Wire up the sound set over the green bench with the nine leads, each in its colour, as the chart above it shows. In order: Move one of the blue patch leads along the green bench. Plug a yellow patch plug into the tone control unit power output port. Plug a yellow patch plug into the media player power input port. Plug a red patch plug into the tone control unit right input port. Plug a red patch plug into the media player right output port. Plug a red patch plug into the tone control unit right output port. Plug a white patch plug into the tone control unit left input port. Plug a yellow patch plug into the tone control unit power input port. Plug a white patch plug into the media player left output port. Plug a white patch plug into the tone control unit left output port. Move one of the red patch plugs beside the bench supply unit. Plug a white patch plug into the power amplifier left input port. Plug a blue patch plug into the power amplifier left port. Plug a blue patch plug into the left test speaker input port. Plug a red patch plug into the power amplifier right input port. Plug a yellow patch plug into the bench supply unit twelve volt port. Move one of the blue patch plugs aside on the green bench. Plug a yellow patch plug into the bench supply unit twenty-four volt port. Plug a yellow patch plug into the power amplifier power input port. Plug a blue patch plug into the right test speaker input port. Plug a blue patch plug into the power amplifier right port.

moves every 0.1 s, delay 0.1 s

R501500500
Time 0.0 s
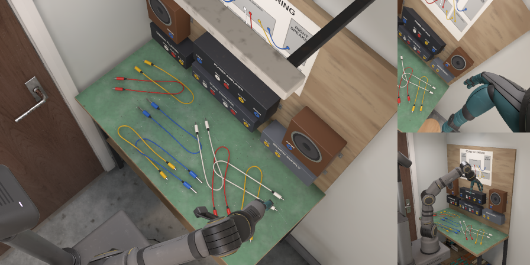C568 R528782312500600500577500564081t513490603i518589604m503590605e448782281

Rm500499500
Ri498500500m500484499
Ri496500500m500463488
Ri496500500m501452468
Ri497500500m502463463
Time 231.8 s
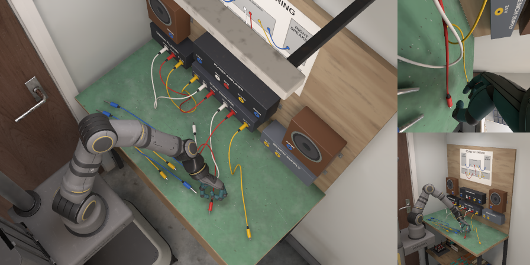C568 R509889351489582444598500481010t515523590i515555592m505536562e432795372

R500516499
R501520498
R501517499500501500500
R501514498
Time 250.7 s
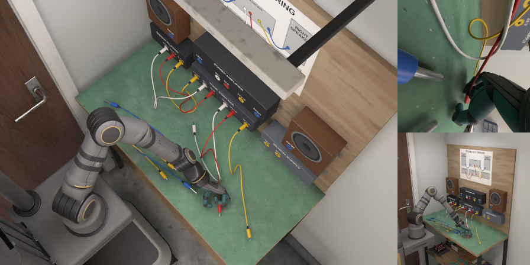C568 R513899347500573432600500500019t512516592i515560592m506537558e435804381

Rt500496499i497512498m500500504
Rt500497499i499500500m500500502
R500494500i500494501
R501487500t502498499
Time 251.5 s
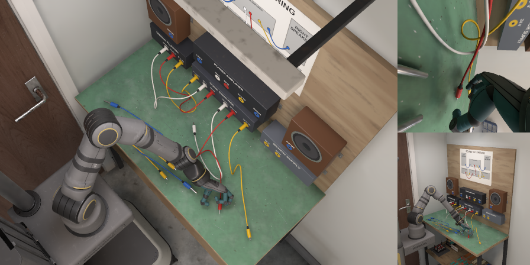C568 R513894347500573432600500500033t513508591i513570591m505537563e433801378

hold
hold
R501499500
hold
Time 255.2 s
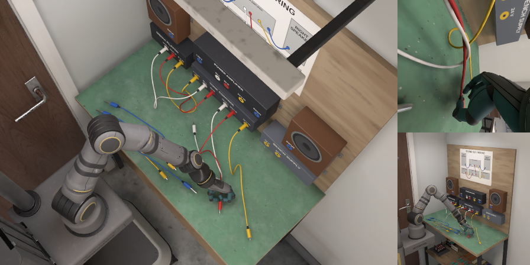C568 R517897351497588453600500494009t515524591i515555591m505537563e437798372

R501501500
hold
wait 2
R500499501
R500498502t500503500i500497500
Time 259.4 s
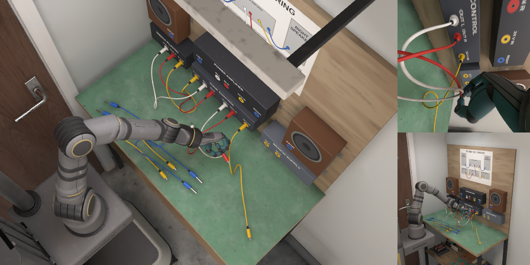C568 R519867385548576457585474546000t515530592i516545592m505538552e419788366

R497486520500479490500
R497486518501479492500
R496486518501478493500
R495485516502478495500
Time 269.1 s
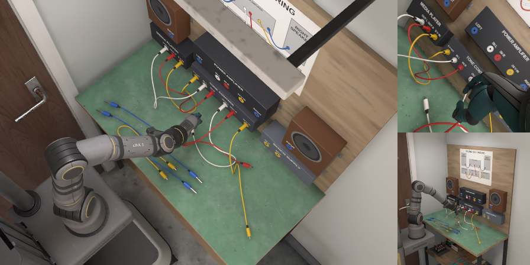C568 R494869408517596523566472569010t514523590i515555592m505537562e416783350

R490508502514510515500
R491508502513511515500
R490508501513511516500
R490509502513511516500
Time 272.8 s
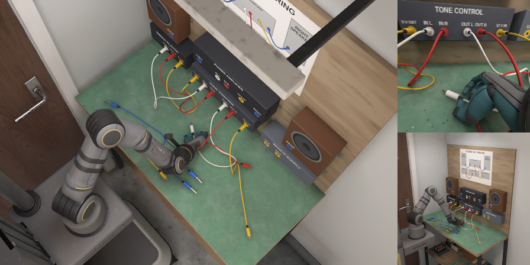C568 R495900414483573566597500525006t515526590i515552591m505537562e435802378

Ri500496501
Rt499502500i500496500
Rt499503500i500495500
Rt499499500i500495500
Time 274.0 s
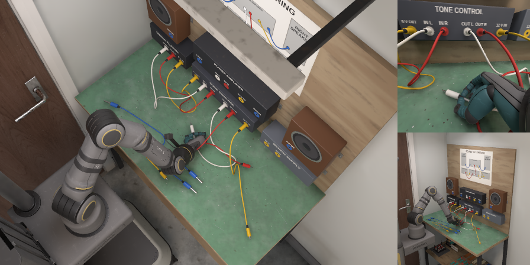C568 R494900414483573566597500525000t516530590i516544591m506537560e435802378

R495489497m500500497
R487488497t501514492i503486491
R477491497t501510495i502490494m500500497
R471495498i502491495
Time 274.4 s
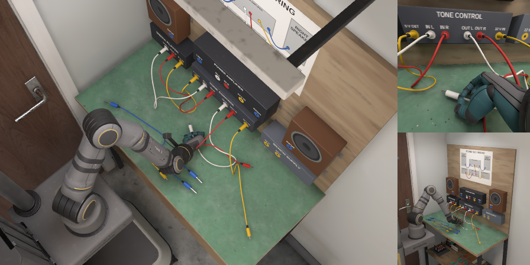C568 R493897413483573566597500525000t515530591i516544592m506537556e433800377

R467498499m500500498
R467497499t501510495m500500498
R472490499
R479482497
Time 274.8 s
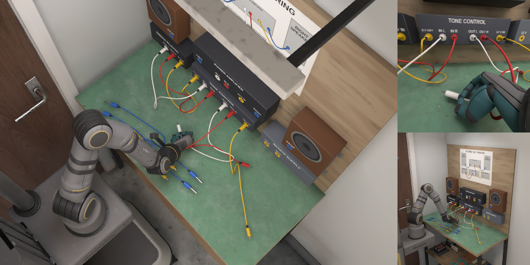C568 R482896413483573566597500525000t515530591i516544592m506537554e427795374

R488477497
R495477497
R499484498
R501492499
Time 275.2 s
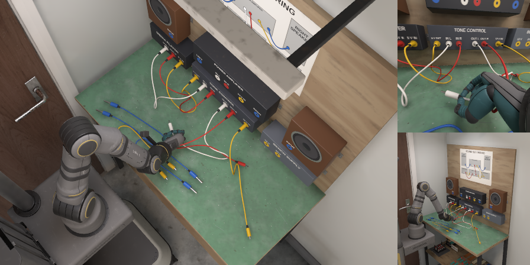C568 R476889412483573566597500525000t515530591i516544592m506537553e422788365

hold
hold
hold
R501493507501501499500
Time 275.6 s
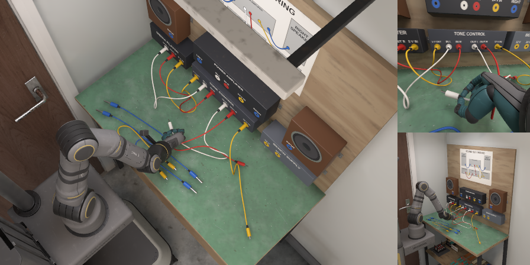C568 R476887412483573566597500525000t515530591i516544592m506537553e421787363

R502485515502503498500
R503476525504505497500
R505470530505507497500
R505466535507510496500
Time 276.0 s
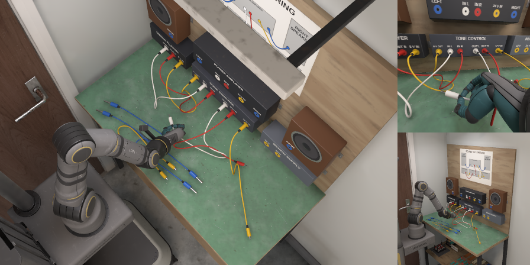C568 R476884415485572568597499523000t515530591i516544592m506537553e419786361

R505464536508513494500
R504466534509516493500
R505467530509518492500t501512494i502489493m500501500e481501506
R508469521507520493500t502513493i503488492
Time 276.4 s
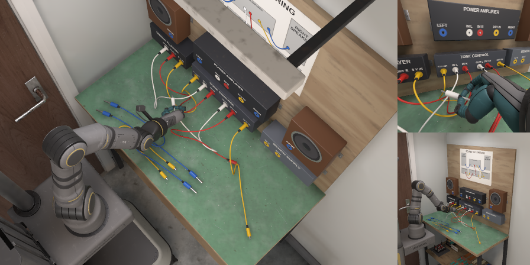C568 R479870429501566575599490507000t515530591i516544592m506537553e414784358

R511469511505521495500t502515491i503486490
R515470500503522498500t502517490i503485489
R518472492502523499500t502518488i504484487
R519474488501523501500t502518489i503484488
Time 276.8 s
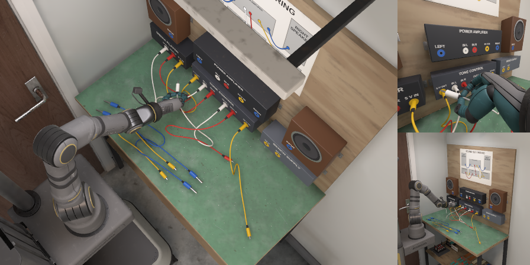C568 R483859434524560577597484482000t515530591i516544592m506538553e408784358

R519475486500522503500t503518488i504483487
R518477487499521507500t503519488
R516480488498519511500t503518489i504484488
R514483490497518514500t502516490i503485489m500500499
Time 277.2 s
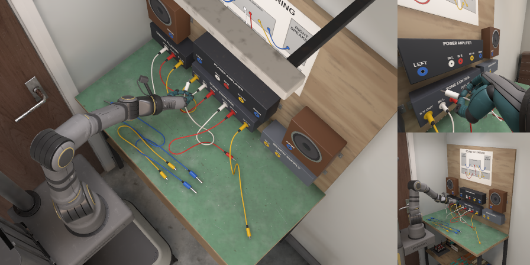C568 R489850430541560568589487457000t515531591i516544592m506538553e407783356

R513484491497517515500t502512493i503489492
R513484492498517515500t501510495i502491494
R512484492499516515500
R512486493500515514500
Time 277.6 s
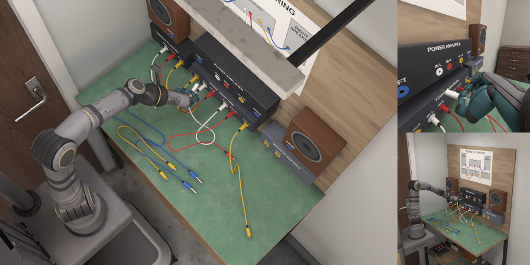C568 R494844426544570557579500439000t515531591i516544592m506538552e408783356

R511488494501514513500
R511491498501511510500
R512493501501507507500
R512496505500504504500
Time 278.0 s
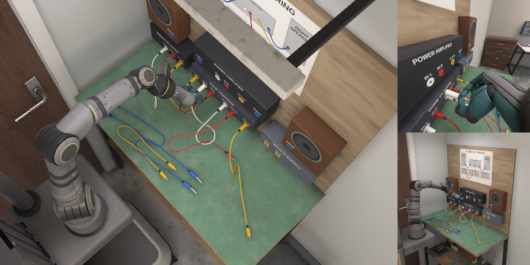C568 R498840424542576550568511427000t514531591i516544592m506538552e410785361

R512499506
R509500506
R507500504
R504500502
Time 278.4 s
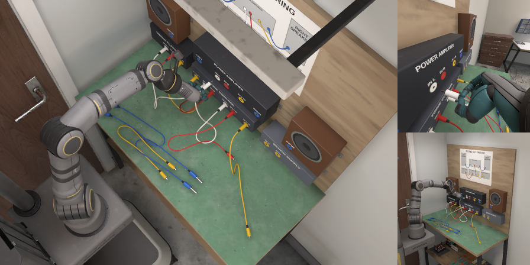C568 R502839426541578548564514424000t514530591i516544592m506538552e411787366

hold
hold
hold
hold
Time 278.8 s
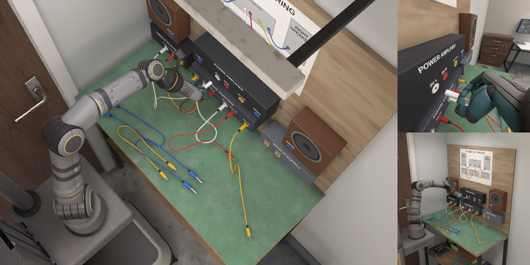C568 R503839427541578548564514424000t514530591i516544592m506538552e411788367

hold
hold
R501499499
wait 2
R504499502499500501500
R507500504499500502500e508503505
R508500505498500502500e510503505
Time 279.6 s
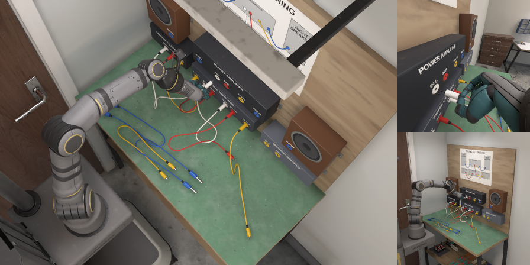C568 R503839427541578548564514424000t514530591i516544592m506538552e412788367

R507500504499500502500e509503503
R506499504e507503503
R505500504e506503503
R505500504e506502503
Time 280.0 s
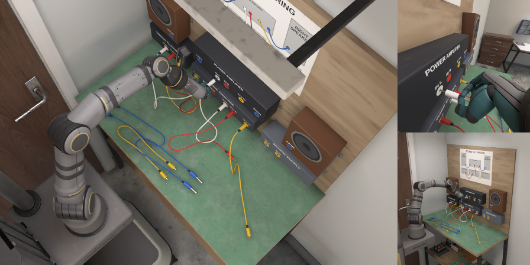C568 R505839428539579547563514424000t514530591i516544592m506538552e415789369

R506500504e506502503
R506500505t502511494i502490493e506502503
R506501506t503513493i503488492m500500501e506503504
R506501506t503514492i503486491e506504504
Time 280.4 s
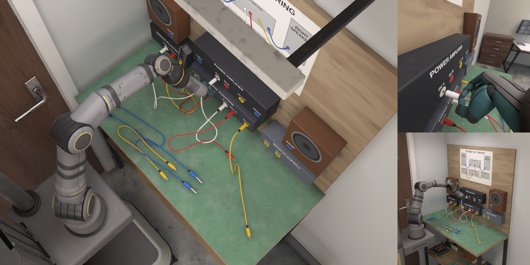C568 R507839430539579547563514424000t513531591i516544592m506538552e417790370

R506500507t503516490i503485489e506504504
R507501507t504518489i504484488e507504504
R507501509t504519487i504482486e507504505
R507502508
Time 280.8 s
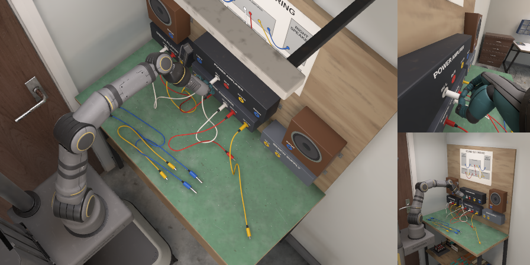C568 R508839431539579547563514424000t513531591i516544592m506538553e419790371

R505501505
R504501502t504519488
R502500500
R501500498
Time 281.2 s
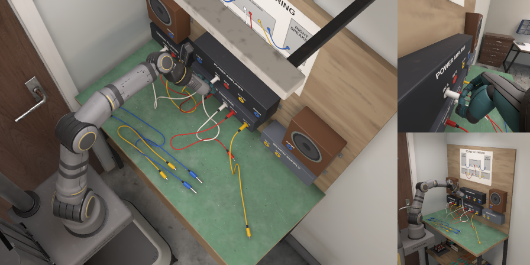C568 R508839431539579547563514424000t513531591i516544592m506538553e420791371

R499500497
hold
Rt503516490i503485489m500500499
Rt502511494i502489493
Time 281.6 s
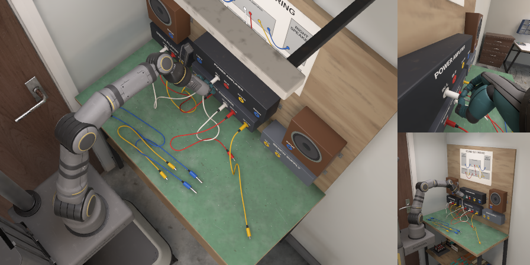C568 R508839431539579547563514424000t514531591i516544592m506538553e419790370

Rt502512493
Rt502514492i502487491
Rt502512493i502488492
Rt502514492i502487491
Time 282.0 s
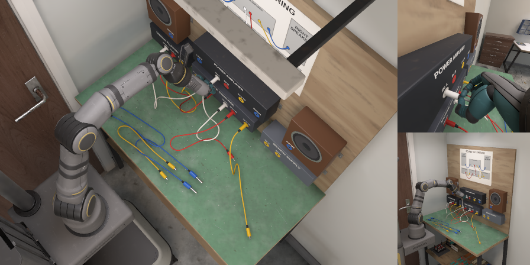C568 R508839431539579547563514424000t514530591i516544592m506538552e419790370

Ri502487490
Rt502510494i502492493m500500503
Rt501501498i500503497m500498506
Rt500494499i499510499m500499506
Rt500493500i499511500
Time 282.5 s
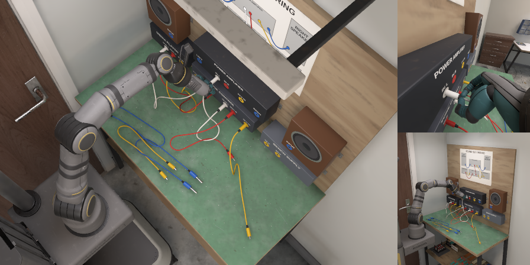C568 R508839431539579547563514424000t515531591i516545591m506537555e419790370

Rt500492500i499509501m499500505
Rt500497500
Ri500501500
R500498499
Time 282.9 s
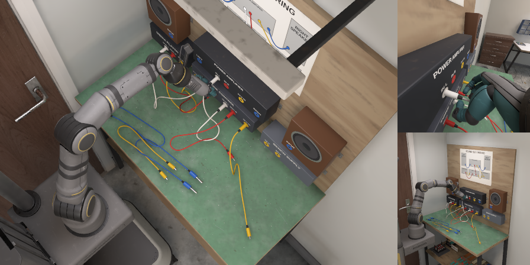C568 R508839431539579547563514424010t515523590i515555591m505536561e419790370

R498490496i500499500
R494483495
R483483498500497497500
R472489505500494494500
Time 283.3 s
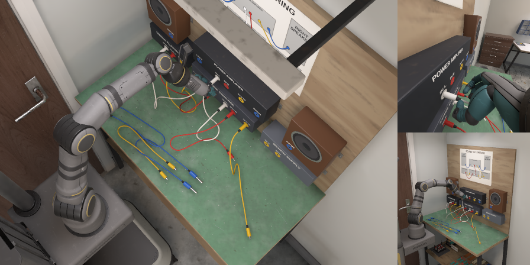C568 R507836430539579547563514424010t514524590i515555591m505536562e418789368

R458498513499490491500
R450506519499487489500
R444511522500486488500
R443513523500485487500
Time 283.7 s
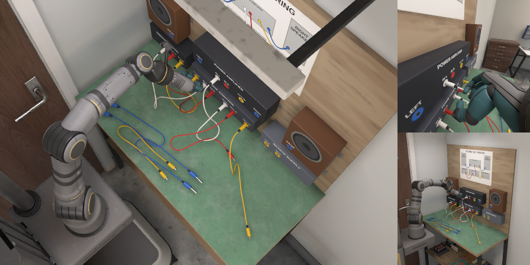C568 R494834433541576551572507431009t514524590i515555591m505536562e413785361

R446515521501484488500
R451517519501483489500
R461517513502481492500
R471516509501480495500
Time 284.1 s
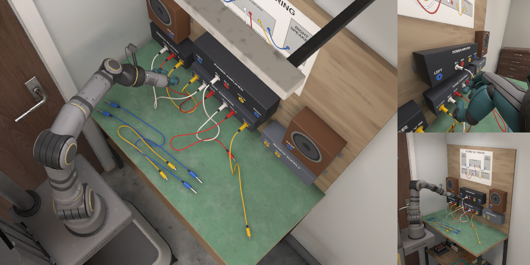C568 R474839441542569559584496446009t514524590i515555591m505536562e409783356

R478515505501478498500
R481516504500478499500
R482517503501478499500
R483518503501478499500
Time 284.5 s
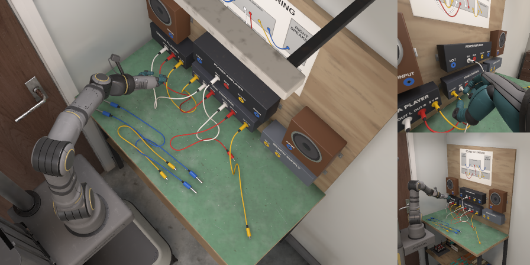C568 R464845444529566569595492469009t514524590i515555591m505536562e409782350

R483518503501478499500
R483518503501478499500
R483518503501478499500
R484518502501478498500
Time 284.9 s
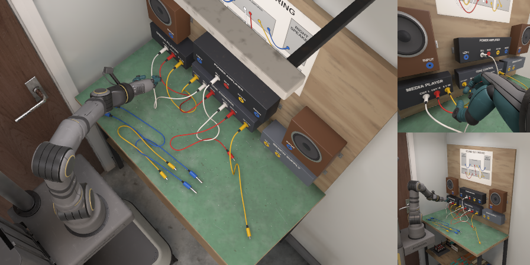C568 R457851446510565575599490495009t514524590i515555591m505536562e409782347

R485519502501477498500
R485519501501477499500
R486520500501478500500
R486520499500478500500
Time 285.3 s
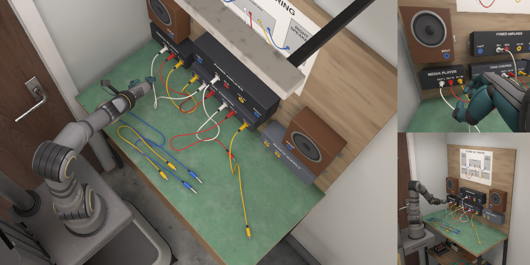C568 R451858447491564576597487522009t514524590i515555591m505536562e410782348

R486520498498478501500
R487521497496477502500
R487521497496477502500
R488522496495478501500
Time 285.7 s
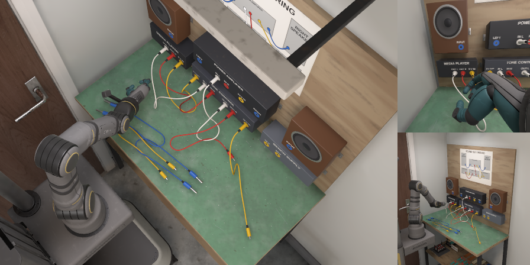C568 R445865446471565570588489547009t514524590i515555591m505536562e411782352

R488522495495478501500
R489521494495478501500
R490521493495478500500
R490522493495478500500
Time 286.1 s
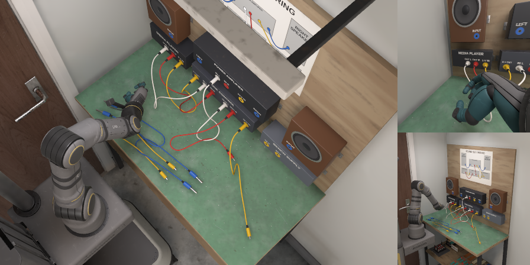C568 R440873444453568556572493569009t514524590i515555591m505536562e414784359

R490522493495478499500
R490521494495478500500
R492518495496479499500
R493517496496481499500e506513522
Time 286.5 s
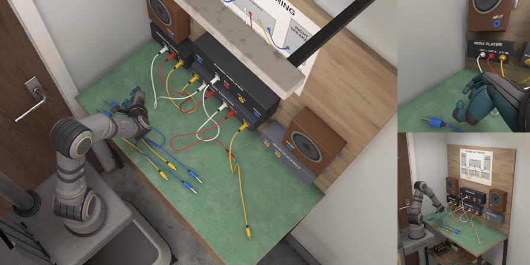C568 R436881441441571538552497586009t514524590i515555591m505536562e418788367

R492520498498487499500
R489524499
R490523500
R493518501
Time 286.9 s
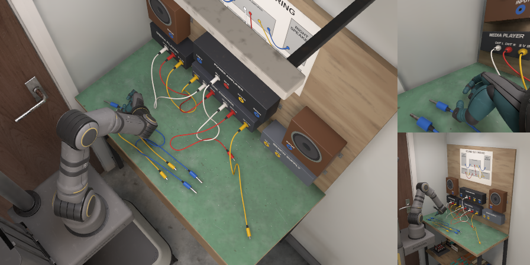C568 R433888440436573524535500594009t514524590i515555591m505536562e419793374

R497511501
R498506501
R499503500
hold
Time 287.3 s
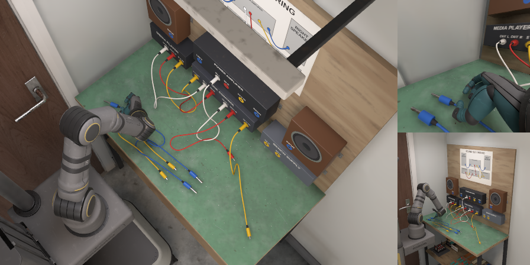C568 R431893440436573525535499594009t514524590i515555591m505536562e420795377

hold
hold
R495504502499499500500
R490509503
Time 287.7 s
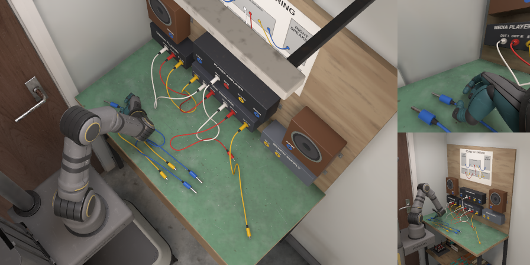C568 R430893440436573525535499594009t514524590i515555591m505536562e420795378

R488512504
R492512502
R495511501
R498510500
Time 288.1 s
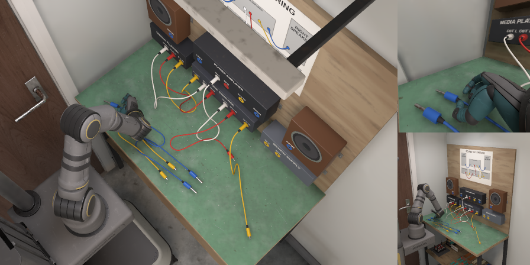C568 R427898441436573523534500594009t514524590i515555591m505536562e420797380

hold
hold
hold
Rt500502500i500498500
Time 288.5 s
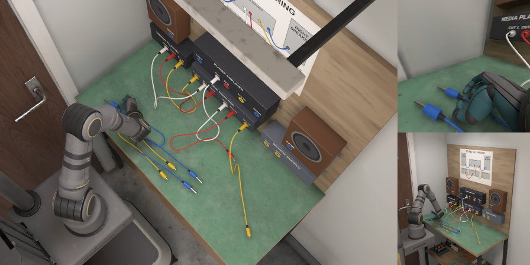C568 R426900441436573523534500594009t514524590i515555591m505536562e420798382

Rt500504500i500495500
Rt500504500
Rt500503500i500495500
Rt500502500i500495500
R500500500i500495500
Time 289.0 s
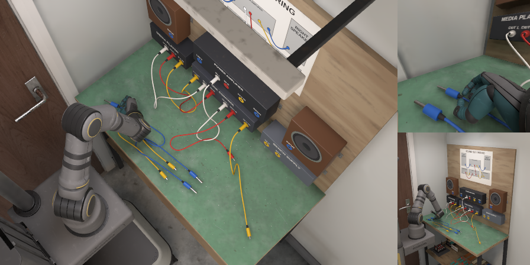C568 R426900441436573523535500594003t515528590i515550592m505536562e420798382

Rt500502500i501495500
Rt500503500i501495500
Rt500504500i501495499
Rt500502499i500497498
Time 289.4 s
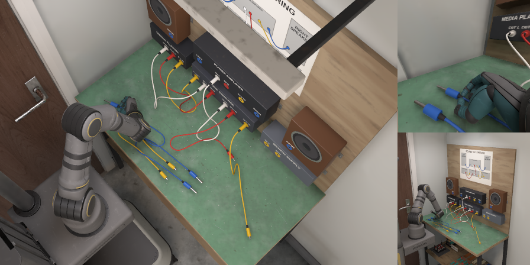C568 R426900441436573523535500594000t515529591i516545592m505536562e420798382

Rt501510495i502490494m500500499
Rt502516490i503485488m500500497
R501499499t502514492i503487491
R502495499t501509496i502491495m500500497
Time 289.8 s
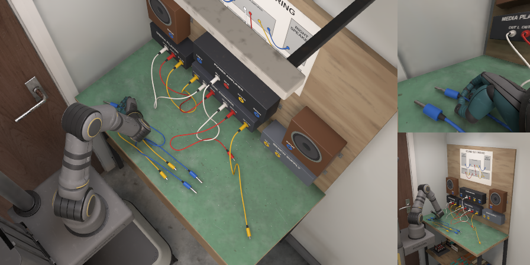C568 R426900441436573523535500594000t515531590i516544592m505536560e420799382

R503490499t501508496i502492495m500500497
R505485498
R506481497m500500497
R507478497
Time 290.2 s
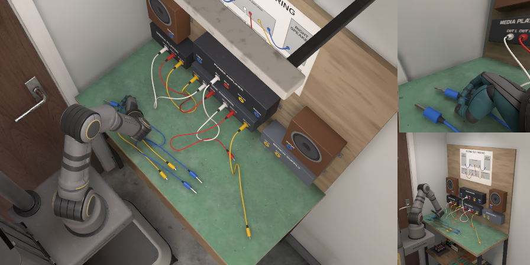C568 R427897441436573523535500594000t515531590i516544592m505536557e420797380

R506478497
R505485498m500500498
R503493498500499501500
R501498499
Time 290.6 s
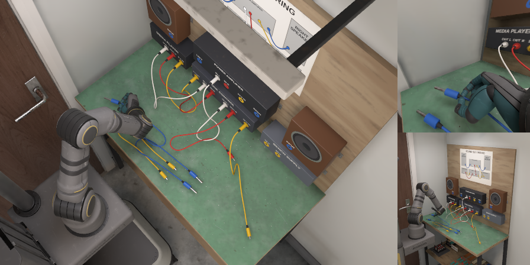C568 R429890440436573523535500594000t515531590i516544592m505536555e419793375

Rm500501499
hold
R502499500501501500500
R506497501502503500500
R511493501503507501500
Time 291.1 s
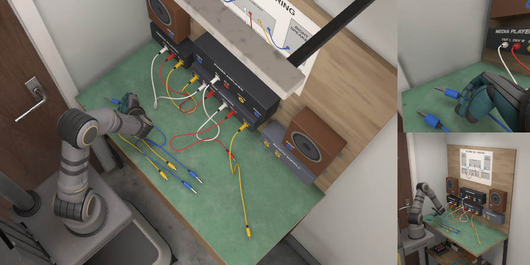C568 R429890440436573524534500594000t515531590i516544592m505537553e419793375

R517489502504511501500
R522486503505514501500
R527483504507517501500
R530481505508520501500
